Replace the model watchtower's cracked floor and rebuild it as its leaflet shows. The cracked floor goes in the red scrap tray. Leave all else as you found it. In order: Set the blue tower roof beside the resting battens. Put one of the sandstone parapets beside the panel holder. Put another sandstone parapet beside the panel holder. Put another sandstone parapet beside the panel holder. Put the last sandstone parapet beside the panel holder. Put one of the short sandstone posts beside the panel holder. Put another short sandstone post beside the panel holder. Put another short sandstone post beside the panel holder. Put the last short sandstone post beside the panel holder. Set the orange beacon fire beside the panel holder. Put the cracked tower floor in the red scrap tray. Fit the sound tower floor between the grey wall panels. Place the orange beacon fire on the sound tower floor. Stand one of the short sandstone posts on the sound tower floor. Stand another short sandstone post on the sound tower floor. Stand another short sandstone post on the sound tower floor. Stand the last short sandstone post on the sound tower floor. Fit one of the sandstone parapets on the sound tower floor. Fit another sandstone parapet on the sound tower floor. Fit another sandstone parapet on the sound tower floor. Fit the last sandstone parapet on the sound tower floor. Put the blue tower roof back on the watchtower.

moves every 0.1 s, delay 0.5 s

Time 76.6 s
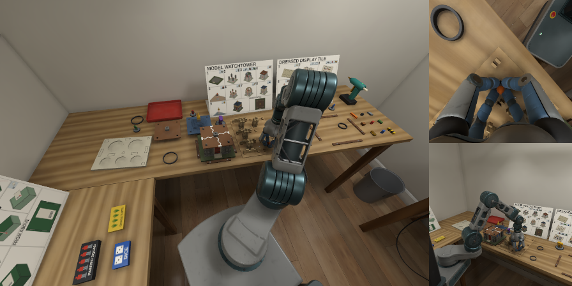C550 R574670394500600500401500484015t500484657i517500657m500518658r483500657e559558342

hold
R500491500
R499482500t500498500i502500500m500502500r498500500
R496475500
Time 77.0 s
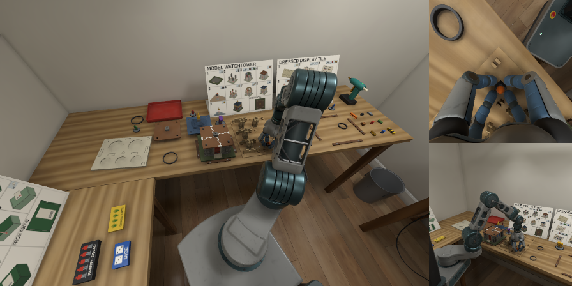C550 R574671394500600500401500484031t500475657i524500657m500525658r475500657e559558342

R491473500
R478472500
R464472499
R456475499
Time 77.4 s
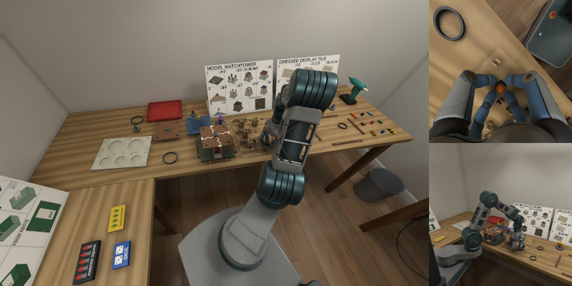C550 R574668394500600500401500484032t500474657i525500657m500526658r475500657e559558341

R453477499
R452480499
R451481499
R450482499
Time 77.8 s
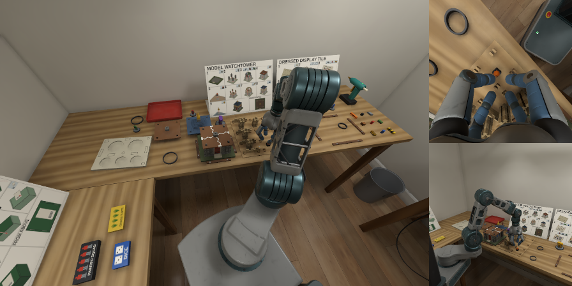C550 R567657394500600500401500484036t500472657i527500657m500527658r473500657e554554335

R451483499
R450484499
R450485500
R449486500
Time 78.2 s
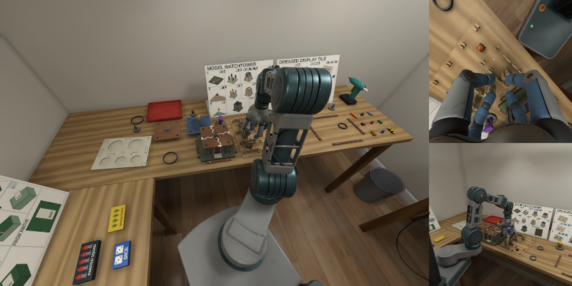C550 R547647393500600500401500484036t500472657i527500657m500527658r473500657e545550329

R450489499
R455492499
R463497499
R477504500
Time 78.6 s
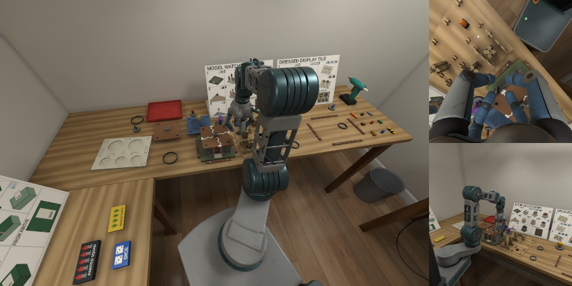C550 R526640393500600500401500484036t500472657i527500657m500527658r473500657e537549326

R490509500
R498507500
R500503500
R500501500
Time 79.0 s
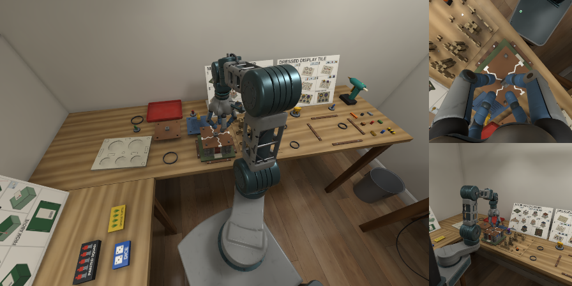C550 R506636393500600500401500484036t500472657i527500657m500527658r473500657e529549327

hold
hold
R501507500e503501503
R501514500500499500500t500504500i495500500m500495500r504500500e503502505
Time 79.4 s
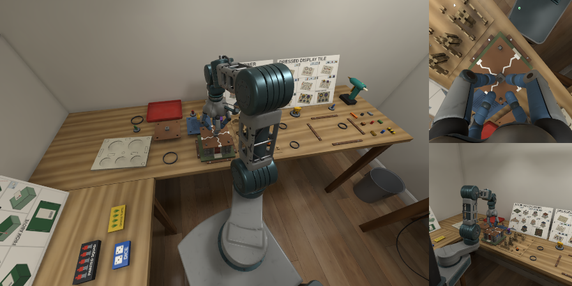C550 R502638393500600500401500484036t500472657i527500657m500527658r473500657e526549329

R501521500
R500523500t500504500i495500500m500495500
R500519499t500504500i495500500m500495500r504500500
R500513500t500504500i495500500m500495500r504500500
R500506500t500504500i495500500m500495500r504500500
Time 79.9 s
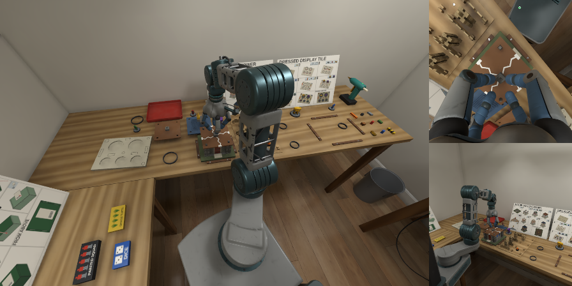C550 R502639393500600500401500484036t500472657i527500657m500527658r473500657e526549330

Rt500504500i495500500m500499500r504500500
Rt500505500i500500499r504500500
Rt500502499i495500498m500494498r503500499
Rt500507496i487500493m500486493r511500494
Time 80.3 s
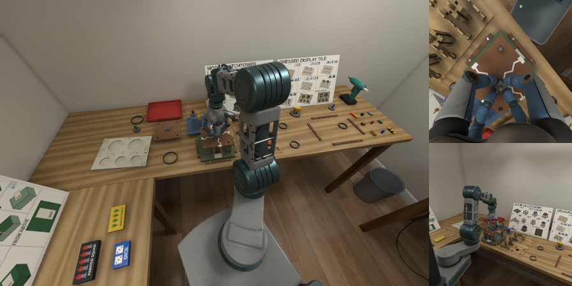C550 R502648393500600500401500483025t500477657i522500658m500522658r477500657e526550333

Rt500511493i479500489m500478488r518500489
R501500500t500513493i478500488m500478488r520500489
R501492500
R500483500t500512494m500479489r519500490
R497478499
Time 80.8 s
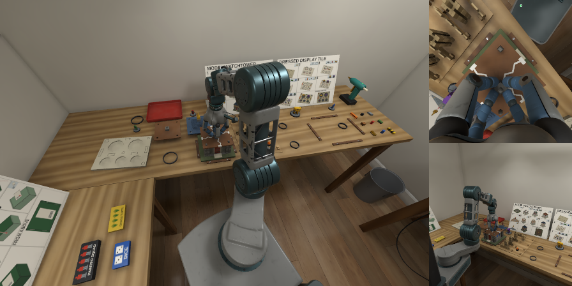C550 R502649393500600500401500483019t500482658i519500658m500520658r481500658e525550333

R492476496500499500500
R481475491500498500500
R470472487500498500500
R463472483500497499500
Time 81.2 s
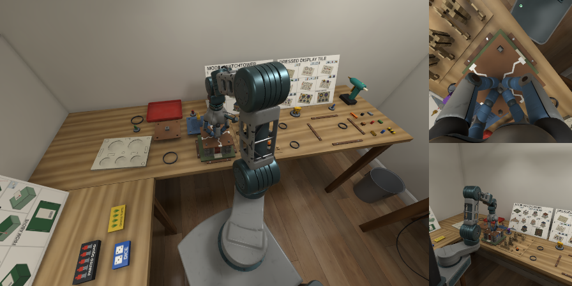C550 R502648393500600500401500483016t500482656i517500657m500518657r482500656e526550333

R460472482500497500500
R458472481500497500500
R458473481499497500500
R457474480499497500500
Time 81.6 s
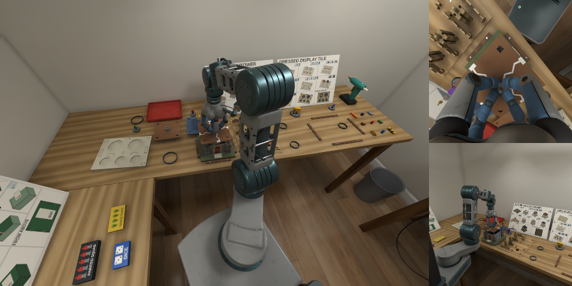C550 R498639391500600500402500482016t500482656i517500657m500518657r482500656e526549328

R457474480500497500500
R457474480500497500500
R457475481500497500500
R457476481499497500500
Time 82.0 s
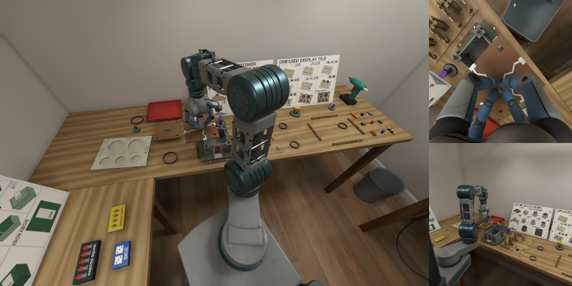C550 R482626384500600501402500478016t500482656i517500657m500518657r482500656e521548324

R457477480499497500500
R458478481500497501500
R459479482500497501500
R460479482500497500500
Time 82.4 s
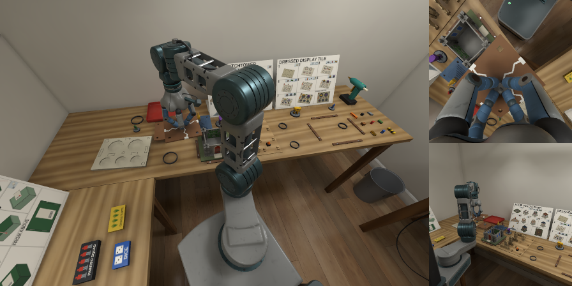C550 R464615375500600501403501474016t500482656i517500657m500518657r482500656e513548323

R459481481500497500500
R466488484500498500500
R476495488
R488499494500499500500
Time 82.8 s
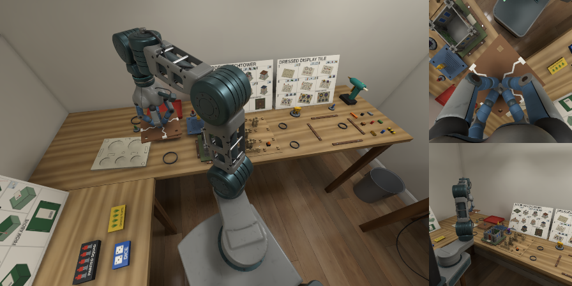C550 R446606367500600500405500470016t500482656i517500657m500518657r482500656e502549323

hold
Ri480501489r519501489
hold
hold
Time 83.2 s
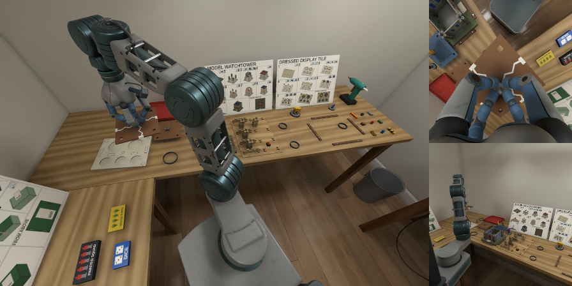C550 R429598359500600500406500466016t500482656i517500657m500518657r482500656e489551324

B506500497
B518500489
B533499480
B545499473
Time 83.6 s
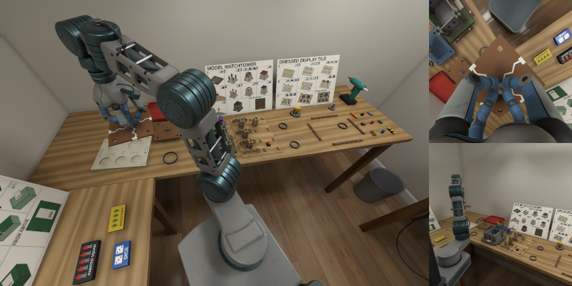C550 R426598358501600500406501466016t500482656i517500657m500518657r482500656e486551324

R500500503 B553499469
B557498467
B557498466
B552498471
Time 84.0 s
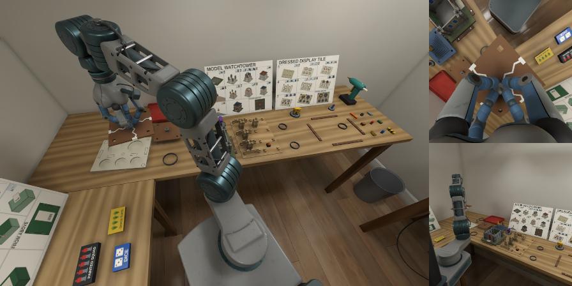C550 R426598358500600500406500465016t500482656i517500657m500518657r482500656e486551324

B543499477
Rt500511494i480501489m501479488r519501490 B531499484
R500499497i480501489m501479488r519501490 B516500492
Ri480501489m501479488r519501489
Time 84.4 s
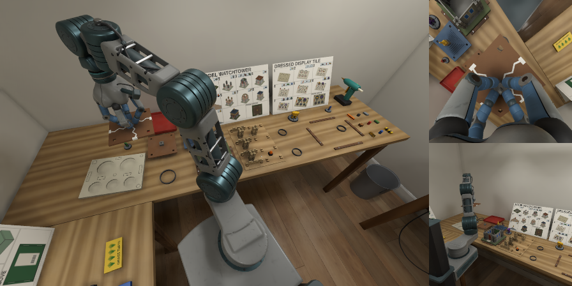C550 R426598358501600500406501465016t500482656i517500657m500518657r482500656e486551324

R501498497i480501489m501479488r519501489
Ri480501489m501479488r519501489
Ri480501489m501479488r519501489
Ri480501489m501479488r519501490
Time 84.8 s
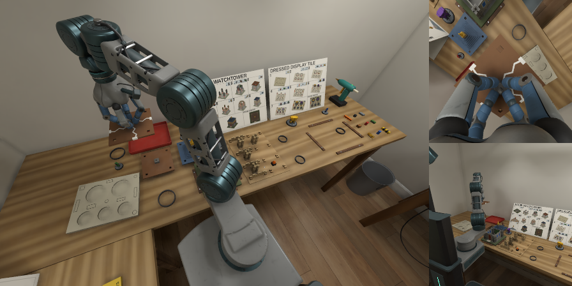C550 R426598358501600500406500466016t500482656i517500657m500518657r482500656e487551323

Ri480501489m501479488r519501490
Ri480501489m501479488r519501490
Ri480501489m501479488r519501489
Ri480501489m501479488r519501489
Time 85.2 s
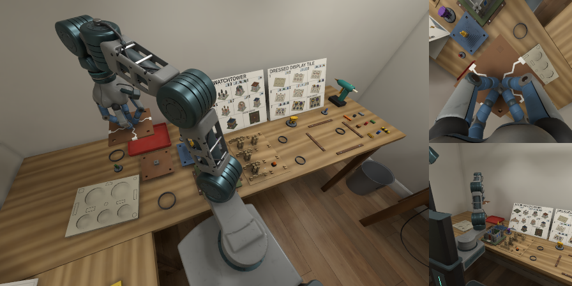C550 R426598358500600500406500465016t500482656i517500657m500518657r482500656e486551324

Ri480502489m501479488r519501489
R500500502i480502489m501479488r519502490
R497504512i480502489m501479488r519502490
R494511523i480502489m501479488r519502490
R491523532i480502489m501479488r519502490
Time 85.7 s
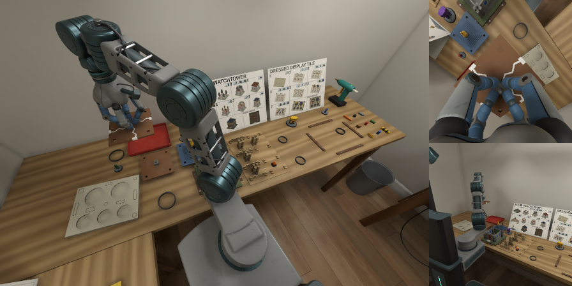C550 R426598358500600500406500466016t500482656i517500657m500518657r482500656e486551324

R490532536i480502489m501479488r519502490
R490538537i480502489m501479488r519502490
R490540536i480502489m501479488r519502490e484512518
R491542535i480502489m501479488r519502490e483513516
R491542533i480502489m501479488r519502490e484517519
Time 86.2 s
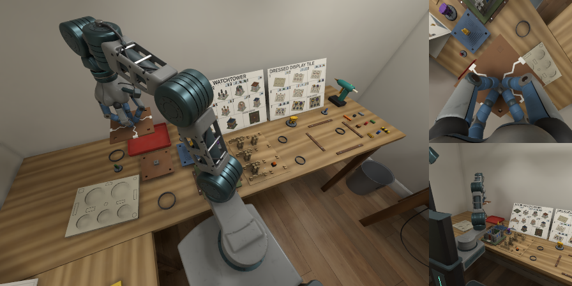C550 R425600363501600500406500465016t500482656i517500657m500518657r482500656e484553326

R491543534i480502489m501479488r519502489e485521521
R491544534i480502489m501479488r519502489e483524522
R490544532501500501500i480502489m501479488r519502489
R491543531i480502489m501479488r519502490
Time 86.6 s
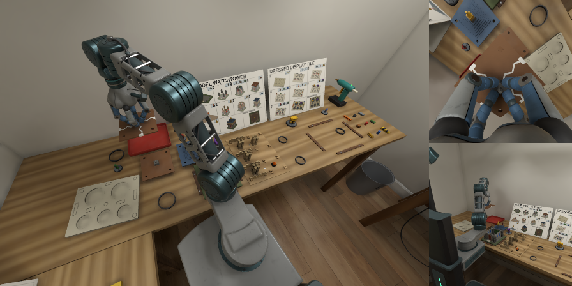C550 R420616378501600499406500466016t500482656i517500657m500518657r482500656e477558335

R492537529i480502489m501479488r519502490
R492531525t500511495i480502489m501479488r519502490
R494522515i480502489m501478488r519502489
R497514507i480502489m501478488r519502489
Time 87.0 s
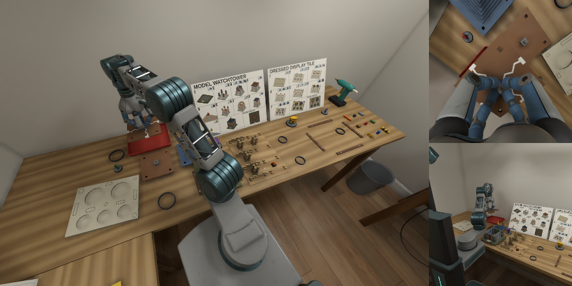C550 R417634392501600499406501465016t500482656i517500657m500518657r482500656e469567344

R499507502i480502489m501479488r519502489
Ri480502489m501479488r519502489
Ri480502489m501479488r519502489
Ri480502489m501479488r519502489
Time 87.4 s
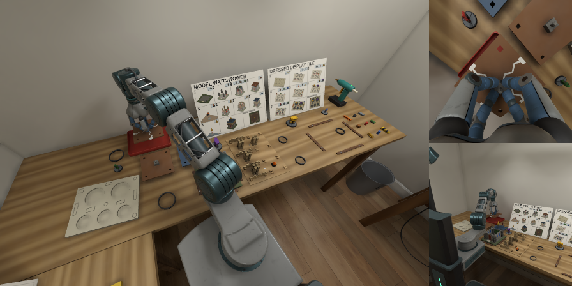C550 R413650404500600499406500465016t500482656i517500657m500518657r482500656e463580353

Ri480502489m501479488r519502490
R500500500i480502489m501479488r519502490
R500502499i480502489m501479488r519502489
R500511498i480502489m501479488r519502489
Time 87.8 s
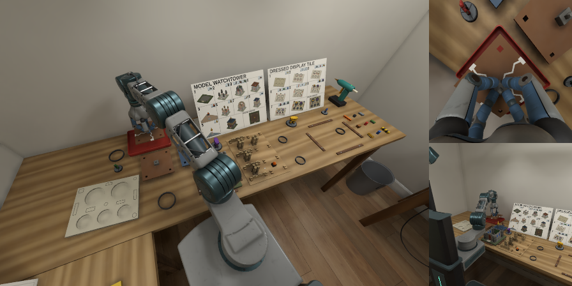C550 R413654406500600500406500465016t500482656i517500657m500517657r482500656e462583354

R499521497i480502489m501479488r519502489
R499528498i480502489m501479488r519502489
R500530499i480502489m502479488r519502489
R501524500i480502489m502479488r519502490
R500514500i480502489m502479488r519502490
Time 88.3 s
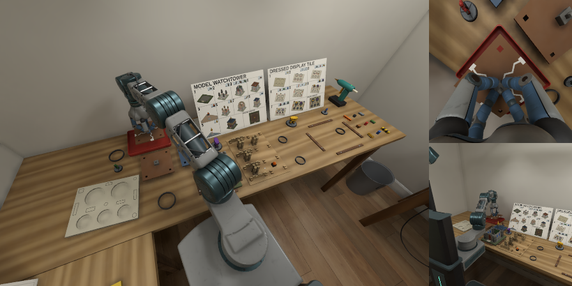C550 R412655406500600500406500466016t500482656i517500657m500517657r482500656e462582354

R500506500i480502489m502479488r519502489
Ri480502489m502479488r519502489
Ri480502489m502479488r519502489
Ri480502489m502479488r519502489
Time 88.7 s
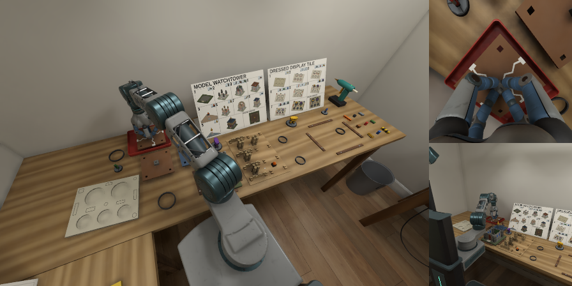C550 R412666405500600500406500465016t500482656i517500657m500517657r482500656e461585355

Rt500508496i486502493m501485492r514502493
Rt500502499i496500498m500496498r504500498
Rt500499500i501500500m500501500r499500500
Rt500497500i503500500m500503500r497500500
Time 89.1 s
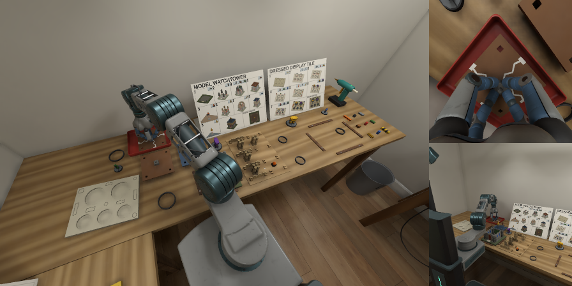C550 R412669405500600500406500465017t500482657i517500657m500518657r482500657e461586356

Rt500495500i506500500m500506500r495500500
Rt500492500i510500500m500509500r492500500
Ri510500500m500510500r494500500
Rt500496501i509500501m500509501r496500501
Rt500498501i507500501
Rt500499500i502500500m500501500r501500500
Rt500504498i492500497m500492497r507500497
Rt500508496i484500494m500485494r513500494
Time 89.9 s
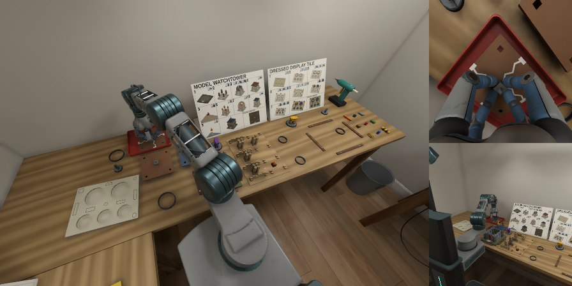C550 R412669406500600500406500466028t500476657i522500657m500523657r476500657e461586356

Rt500511495i480500492m500481492r517500492
R500498500t500508497i486500494
R500489500t500492504i509500505m500510505r490500504
R501481499t500490505i512500506m500512506r487500505
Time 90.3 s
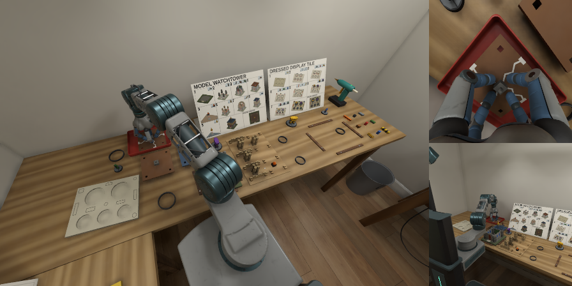C550 R412669406500600500406500466038t500473657i530500657m500530657r473500657e461586356

R503480496t500490504i512500505m500513505r486500505
R508483491t500497501i504500502m500505502r495500502
R518480484t500501500i499500500m500500499r501500500
R528476477i498500499m500498499
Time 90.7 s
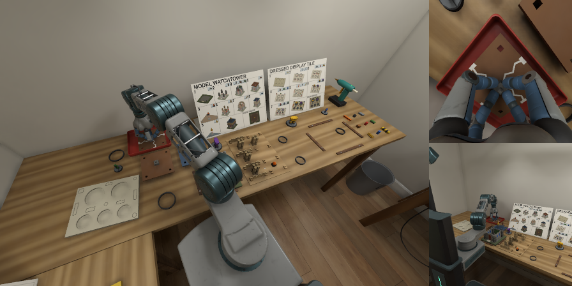C550 R412670405500600500406500465018t500481653i519500653m500518653r482500653e461586355

R535473473
R537472472
R538472472
R538472472
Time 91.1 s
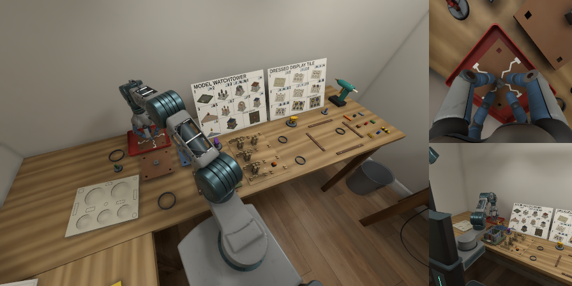C550 R414662404500600500406500465040t500471658i530500659m500530658r470500658e464581353

R538471472
R538471473
R539472473
R539472473
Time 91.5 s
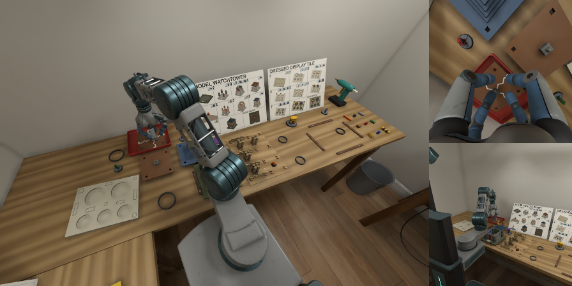C550 R427651393499600501406500466037t500473658i528500658m500528657r472500658e477564345

R539472473
R540472473
R540472473
R540472474e540500474
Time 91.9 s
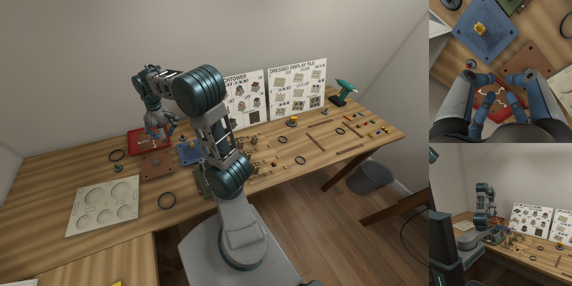C550 R443639382499600501406500466037t500473658i528500658m500528657r472500658e493553333

R539472474e539503475
R540472474
R540473474
R540473475
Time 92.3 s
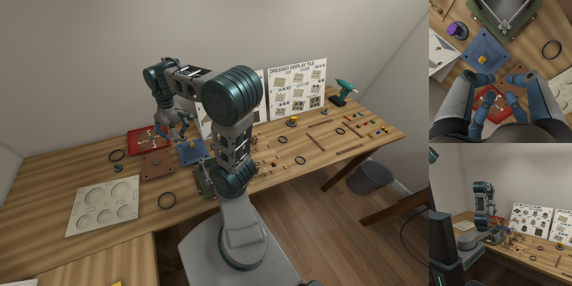C550 R460628370499600501406500466037t500473658i528500658m500528657r472500658e511548320

R540474476
R538476477
R530482483
R521489489
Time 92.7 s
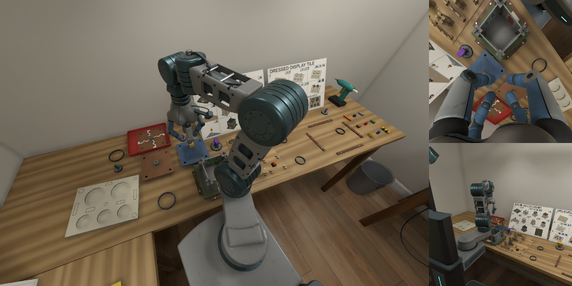C550 R476616359499600501406500466037t500473658i528500658m500528657r472500658e529549308

R511495495
hold
hold
hold
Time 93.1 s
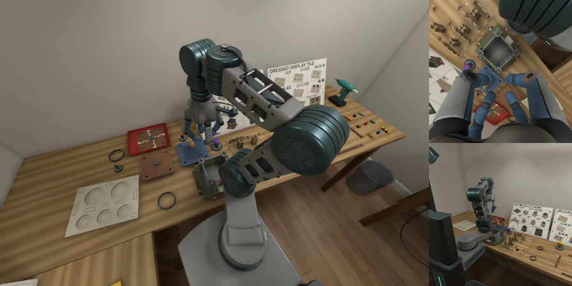C550 R493605349499600501406500466037t500473658i528500658m500528657r472500658e542555296

hold
hold
hold
R488503503
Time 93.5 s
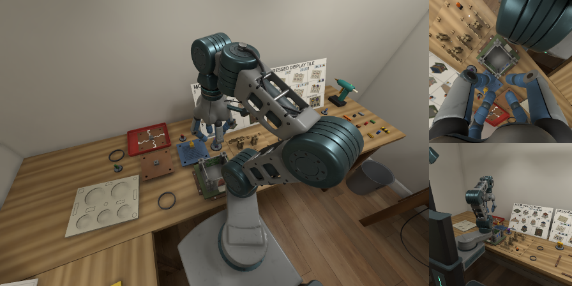C550 R499603346500600501406500466037t500473658i528500658m500528657r472500658e545556293

R476506506
R464513509
R457519510
R454524511500501500500
R453527511
